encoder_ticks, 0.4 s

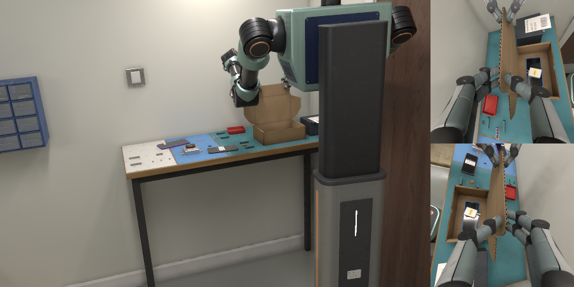R joints 53 -4 52 39 -89 -8, 701 -40 249, 18 67 -72, 92 14 36, 1, tips 0 -8 146, 12 12 148, -12 7 147. L joints 40 0 76 37 -89 8, 683 101 248, 36 -60 -71, -92 -13 -36, 3, tips 0 11 145, 12 -10 147, -12 -8 147. Torso joints 837. Base. Camera -1233 528 639, 94 -10 -32, -13 -99 -8
2650,2000,2638,2491,1038,1955,1,0,-8,146,12,12,148,-12,7,147,2500,2053,2910,2472,1036,2140,3,0,11,145,12,-10,147,-12,-8,147,837,0,0,2048

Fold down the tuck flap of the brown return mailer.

2620,1999,2691,2490,1033,1960,0,0,-1,142,12,2,144,-12,2,144,2480,2051,2942,2470,1035,2141,0,0,4,143,12,-3,144,-12,-3,145,837,0,0,2048
